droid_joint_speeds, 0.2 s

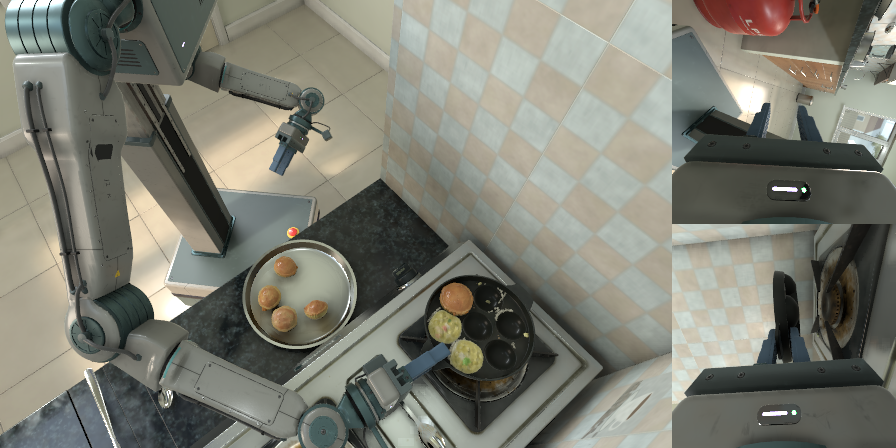R joints 6 49 71 144 -53 -8, 626 -529 1032, 78 62 -1, 0 -1 -100, 18. L joints -20 -10 91 -133 102 -28, 216 -3 741, -37 -81 -45, -18 -42 89, 38. Torso joints 855. Camera 517 -694 1728, -10 47 -87, 99 13 -4

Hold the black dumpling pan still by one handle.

[-0.12, 0.04, 0.17, 0.08, 0.06, 0.02, 1.00, 0.00, 0.00, 0.00, 0.00, 0.00, 0.00, 0.65, 0.000]
